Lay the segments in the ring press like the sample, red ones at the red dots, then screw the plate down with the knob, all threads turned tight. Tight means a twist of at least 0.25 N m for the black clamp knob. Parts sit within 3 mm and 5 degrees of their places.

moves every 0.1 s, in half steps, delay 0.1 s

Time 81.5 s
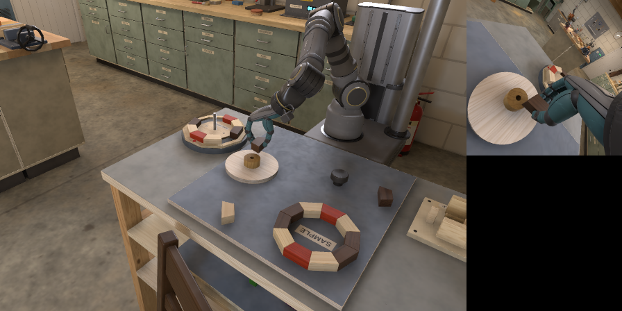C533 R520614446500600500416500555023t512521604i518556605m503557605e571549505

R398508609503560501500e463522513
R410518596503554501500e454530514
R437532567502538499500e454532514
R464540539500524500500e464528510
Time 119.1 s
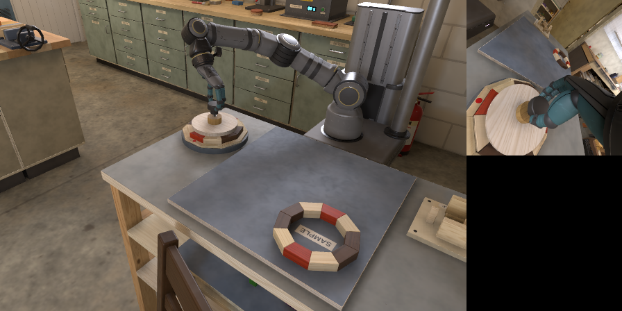C533 R492605483498600501551502414036t512513604i518561605m504562605e547577530

Rt503527493i499483495m500490497
hold
R500492500
hold
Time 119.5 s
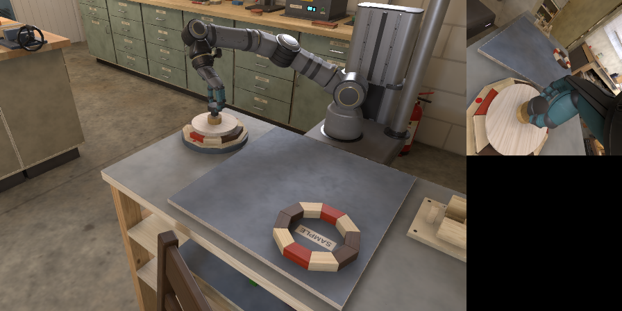C533 R492606483498600501551502414036t512513604i518561605m504562605e547578530

hold
R500492500
R502488499
R501488497
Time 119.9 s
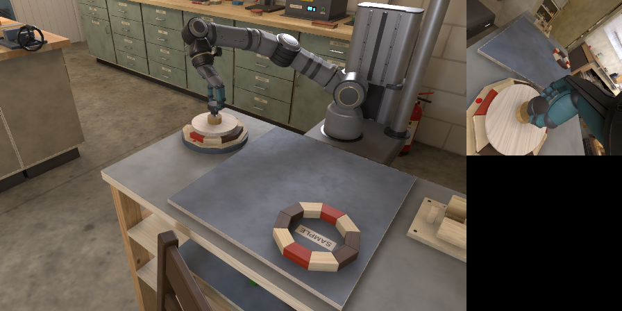C533 R492605483498600501551502414036t512513604i517561605m504562605e547577530

hold
hold
R500498500
hold
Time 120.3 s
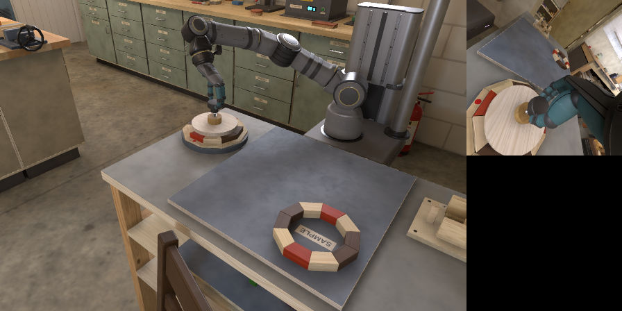C533 R492603483498600501551502414036t512513604i517561605m504562605e547577529

hold
R500500500
R500504500498498501500
R500508500
R500512500
R502514499
R502516499
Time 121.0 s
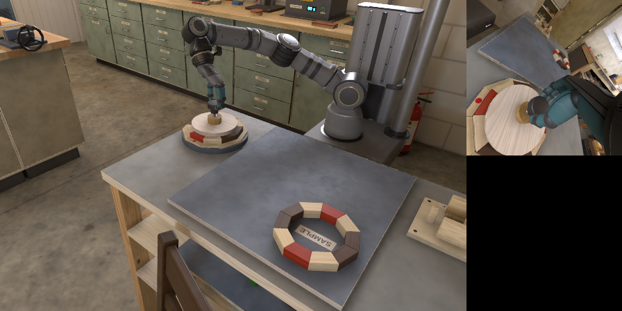C533 R492604483497600501552502415036t512513604i517561605m504562605e547577530

R500514500
hold
R500500500
hold
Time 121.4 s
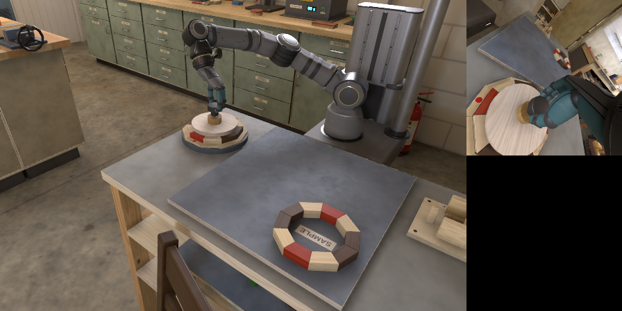C533 R492606483497600500552502415036t512513604i517561605m504561605e547578531

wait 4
R497498499500526500500
R496498501499554498500
R496498501497592499500
R496498501497622499500
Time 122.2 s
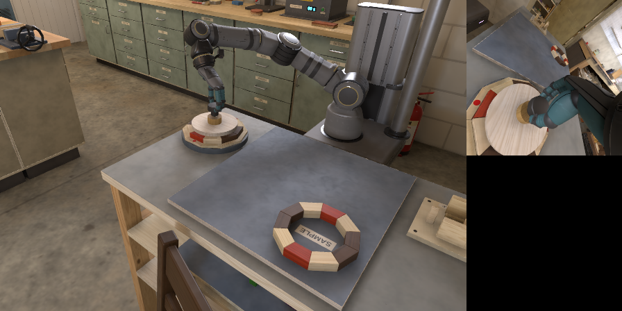C533 R492606483498600501543502410036t512513604i517561605m504561605e549576534

R496498501496642501500
R497498499496650501500
R497500499496652501500
R497500502496654501500
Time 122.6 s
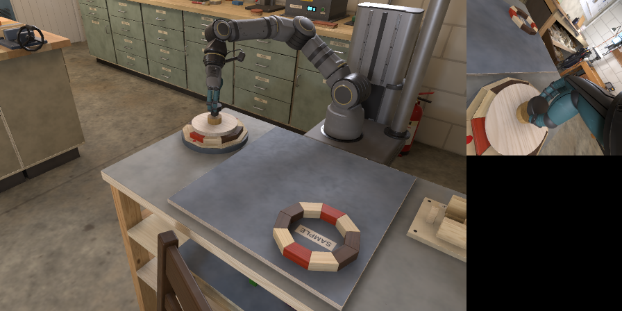C533 R491606482498600501475501403036t513513604i517561605m504562605e564565546

R497504502496654501500t500527493
R497504502497654502500
R498502504497650502500
R499500506498646504500
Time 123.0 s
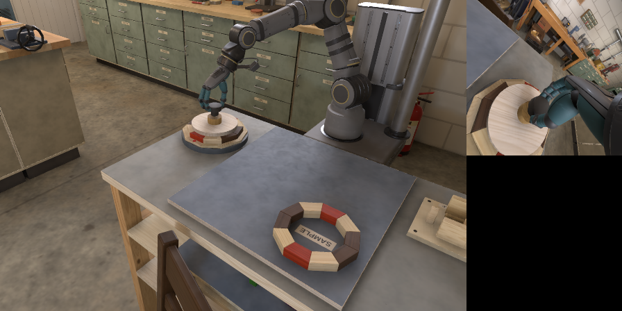C533 R491606482500600501412501453036t511514604i517561605m504562605e582546530

R497500507496646505500t504526493
R497500507499650506500e434522475
R497498507501654504500
R499498506501656504500e375564477
